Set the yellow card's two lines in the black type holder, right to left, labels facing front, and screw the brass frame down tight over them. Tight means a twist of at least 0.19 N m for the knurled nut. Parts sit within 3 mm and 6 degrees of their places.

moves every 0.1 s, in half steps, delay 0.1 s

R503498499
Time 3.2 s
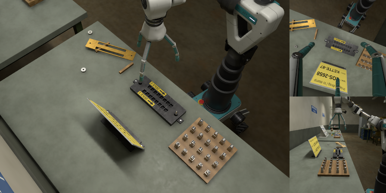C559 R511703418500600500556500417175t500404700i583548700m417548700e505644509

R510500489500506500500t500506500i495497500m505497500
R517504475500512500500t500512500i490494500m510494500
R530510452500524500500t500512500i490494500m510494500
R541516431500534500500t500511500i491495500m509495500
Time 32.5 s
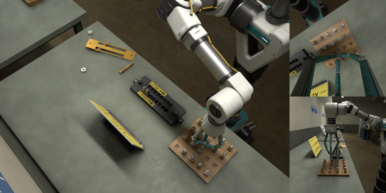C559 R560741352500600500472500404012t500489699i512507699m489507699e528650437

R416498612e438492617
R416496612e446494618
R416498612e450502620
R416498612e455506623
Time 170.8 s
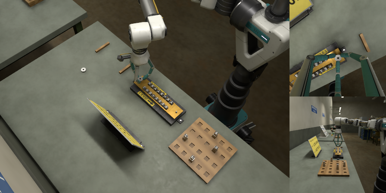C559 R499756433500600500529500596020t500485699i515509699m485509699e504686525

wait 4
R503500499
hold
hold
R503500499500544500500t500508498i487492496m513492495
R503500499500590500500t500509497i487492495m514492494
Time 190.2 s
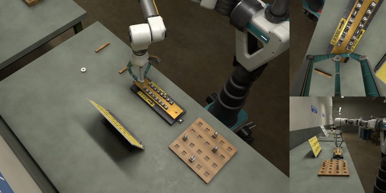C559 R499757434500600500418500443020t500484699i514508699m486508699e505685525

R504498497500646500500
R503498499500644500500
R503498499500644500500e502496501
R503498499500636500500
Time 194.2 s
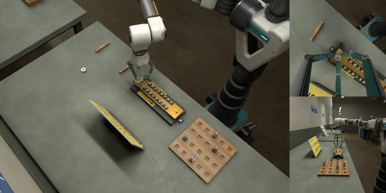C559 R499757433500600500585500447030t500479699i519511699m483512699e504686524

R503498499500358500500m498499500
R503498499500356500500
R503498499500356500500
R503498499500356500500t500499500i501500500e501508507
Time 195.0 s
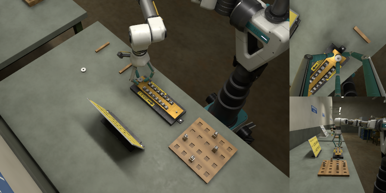C559 R499757433500600500541500591032t500478699i520511699m481511699e504686524

R503498499
hold
hold
hold
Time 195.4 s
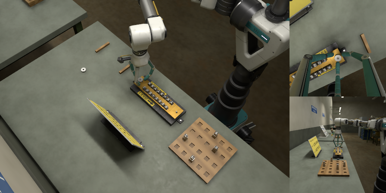C559 R499757433500600500527500596032t500478699i520511699m481511699e504687525

Rt500502500i498499500m501499500
Rt500504500i496498500m503498500
hold
Rt500504500i497498500m503498500
Rt500504500i496498500m503498500
Rt500504500i500501500
Rt500501500i498499500m501499500
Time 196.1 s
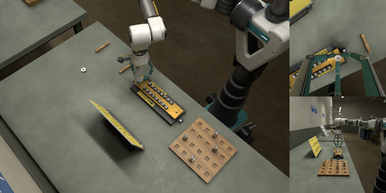C559 R499757433500600500527500596023t500484699i516509700m484509699e504687525

Rt500504498i493496497m506496498
Rt500507497i489493496m509495496
Rm509495497
R503498499500506500500i491495497
R503498499500544500500
R503498499500588500500
R503498499500624500500i491495497e502498505
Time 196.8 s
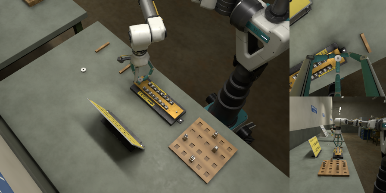C559 R499757433500600500538500593021t500485698i515508699m486509699e504687525

R503498499500638500500
R504498500500644500500i488497497
R504498500500644500500i486500496m507493497
R504498500500644500500t500507498i485500496m509492496e503496508
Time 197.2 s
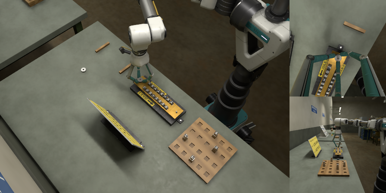C559 R498757433500600500592500540021t500485698i517505699m486509699e504687525

R504498500500644500500t500508498i484499496m510492496
R504498497500644500500t500509498i484497496m512492496
R504498497500644500500t500509497
R504498497500644500500e501500503
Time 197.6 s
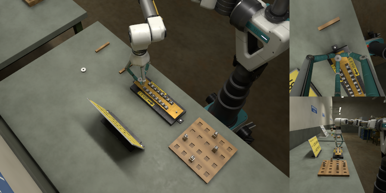C559 R498757434500600500592500461020t500484699i516507699m485508699e504686525

R504498497500644500500i484498496
R504498497500644500500
R504498497500644500500e502496505
R504498497500644500500
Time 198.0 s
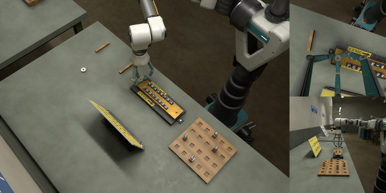C559 R499757434500600500535500406020t500484699i515507699m486508699e504686525

R502498496500644500500
R502498496500644500500e502494501
R502498496500644500500
R502498496500644500500
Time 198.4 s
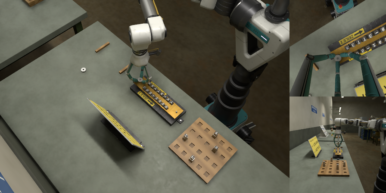C559 R499757434500600500465500406020t500484699i515507699m485508699e504685525

R501498498500644500500
R501498498500644500500e502500505
R501500498500644500500
R501498498500644500500
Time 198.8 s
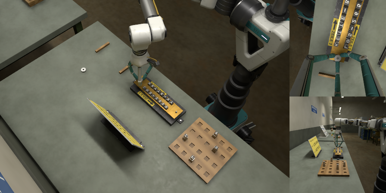C559 R499757433500600500408500461020t500484699i515507699m485508699e505684525

R501498498502644501500e501494503
R501498498502644501500
R503498499500638500500
R502498501500600500500
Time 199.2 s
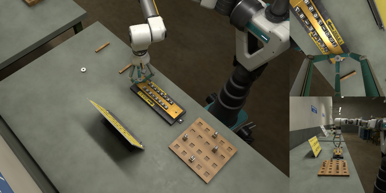C559 R499757433500600500413500550020t500484698i514508699m484508699e504683524

Rt500505499i490500498m509494497
R503500499500520500500i490500497
Rt500506498i489500497m509493496
Rt500508498i488499497m511493496
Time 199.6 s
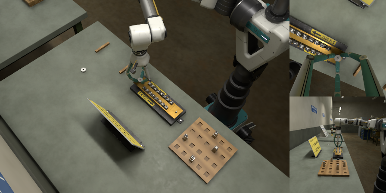C559 R499757433500600500435500576021t500484699i514508699m484508699e505684525

Rt500509497i486497496m513492495
Rt500504499i493499498m507496498
R502498501t500499500i500499500m501500500
Ri501500500m499501500
Rt500498500i501501500m498501500
Rt500498500i502502500m498501500
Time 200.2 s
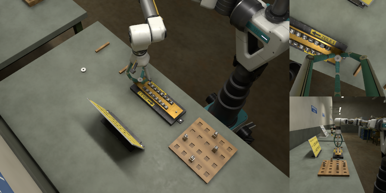C559 R499757433500600500435500576023t500483699i515508699m483508699e505684525

Rt500497500i503502500m498502500
Ri503503500m497502500
Ri503502500m497502500
R503500499500476500500
R503498499500432500500t500499500i502501501m498501501
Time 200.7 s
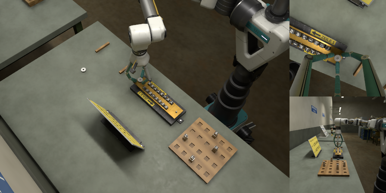C559 R499757433500600500435500576030t500480699i519511699m480510699e505684525

R503498499500390500500e501500503
R503500499500366500500
R503500499500358500500
R503500499500356500500m500501500
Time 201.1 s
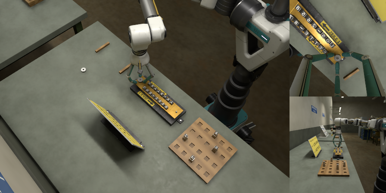C559 R499757433500600500404500527032t500479699i519512699m479511699e505684525

R504500500500356500500i501498501m502499500e502502505
R505500498500356500500i501498501
R505500498500356500500
R504500500500356500500i501498500
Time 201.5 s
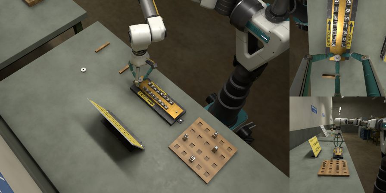C559 R498757433500600500409500458031t500479699i518512699m480510700e505684525

R503500499500354500500e501504503
R503500499500354500500
R504500497500354500500i502499500m503501499
R504500497500356500500i502499500m505504499
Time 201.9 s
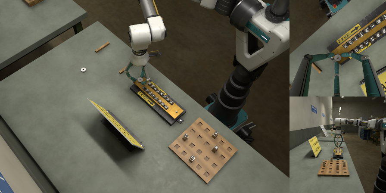C559 R498757434500600500469500405031t500479699i518511699m477507700e505685525

R506498496500356500500m506505499e501502503
R507498495500356500500m509511500
R510498494500354500500m509516500
R504498496499354502500m503507500
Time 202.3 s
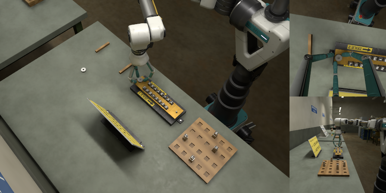C559 R498757434501600500548500412029t500479699i519510699m481507698e504685525

R503498499500354500500e501504503
R502498501500356500500i500500501m498499501
R502498501500356500500m497497501
R502498501499356502500e503504508
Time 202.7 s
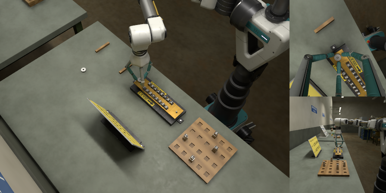C559 R499757433501600500599500486030t500479699i519510699m483512699e504686524

R502500501499380502500i501500501m498498500
R502500501499424502500
R503500499500464500500i501501500
hold
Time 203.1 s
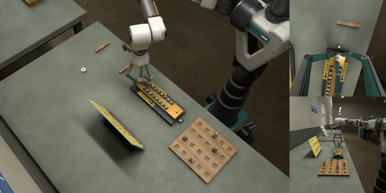C559 R499757433500600500589500546030t500479699i518511699m480510699e504686525

hold
Rm500501500
Rt500501501i500499501m502501501
Rt500503501i497498501m504500501
Rt500504500m504499500
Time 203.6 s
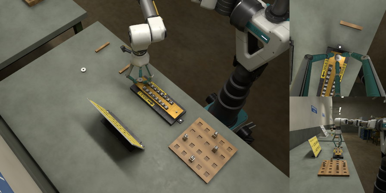C559 R499757433500600500587500549028t500480700i518511700m482510700e504686525

Rt500505500i496497500m505498500
Rt500505500i496497500m504497500
Rt500500499i496497500m500499500
Rt500504498i495497498m505497498
Rt500508497i490494496m510494496
R503500499500508500500t500512496i486492494m515492494
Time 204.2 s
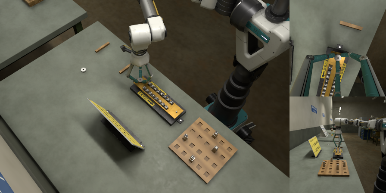C559 R499757433500600500587500549021t500484699i515509699m485508699e504686525

R503500499500546500500m514492495
R503500499500590500500t500511497
R503500499500624500500e502498505
R503500499500638500500m512491495
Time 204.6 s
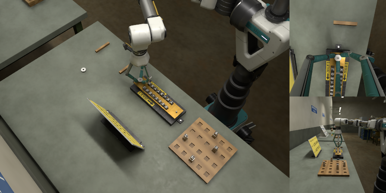C559 R499757433500600500599500513020t500484699i515508699m487509699e504686525

R503500499500642500500
R503500499500644500500
R504500500500644500500i485494496e503494504
R505500498500644500500
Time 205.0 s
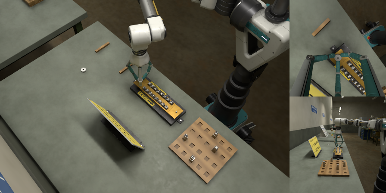C559 R498757433500600500584500446020t500484699i515508699m487509699e504686525

R504498497500644500500
R504500497500644500500
R504500497500642500500i486495496m512491496
R504500497500642500500e501500503
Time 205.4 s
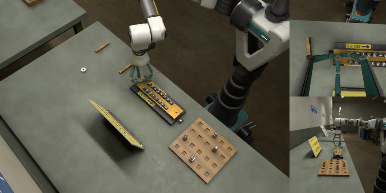C559 R499757434500600500509500400020t500484699i515508699m486508699e504685525

R504500497500642500500
R504500497500644500500
R504500497500644500500e502494501
R504500497500644500500
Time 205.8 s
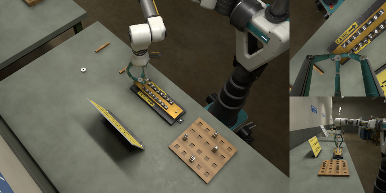C559 R499757434500600500434500425020t500484699i514508699m486508699e504685525

R502500496500644500500
R501500498500642500500
R501500498500642500500e502498505
R503500499500642500500
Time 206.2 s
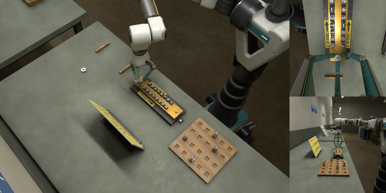C559 R499757433500600500401500485020t500484699i514509699m485508699e504684525

R503500499500644500500
R503500499500636500500
R503500499500598500500
R503500499500554500500
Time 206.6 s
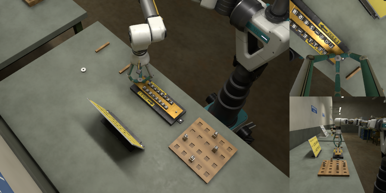C559 R499757433500600500420500560020t500484699i514509699m485508699e505684525

hold
hold
hold
hold
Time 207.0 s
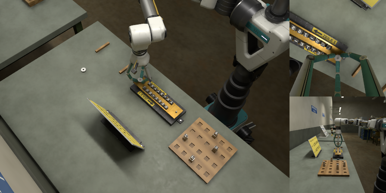C559 R499757433500600500430500571020t500484699i514509699m485508699e505684525

Rt500505499i493497498m506495498
Rt500499500i500500501m500500501
Ri501500500m499501500
Rt500499500i501501500m499501500
Rt500498500i502501500m498501500
R503500499t500497500i503502500m497501500
